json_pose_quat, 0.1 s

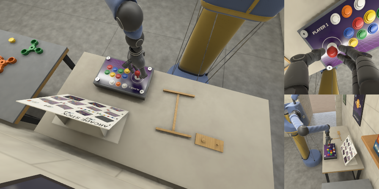R 598 -382 114, -1 0 -100, -46 -89 1, 38, tips 0 -31 177, 15 29 178, -15 29 178. Base. Camera 971 -183 765, -36 -17 -92, -40 92 -1
{"arm": {"position": [0.598, -0.382, 0.114], "rotation": [0.003, 0.971, -0.238, -0.002], "gripper": 0.038, "thumb": [0.000, -0.031, 0.177], "index": [0.015, 0.029, 0.178], "middle": [-0.015, 0.029, 0.178]}, "base": [0.000, 0.000, 0.000]}

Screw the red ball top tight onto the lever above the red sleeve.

{"arm": {"position": [0.597, -0.382, 0.114], "rotation": [0.002, 1.000, -0.021, -0.002], "gripper": 0.037, "thumb": [0.000, -0.030, 0.177]}}
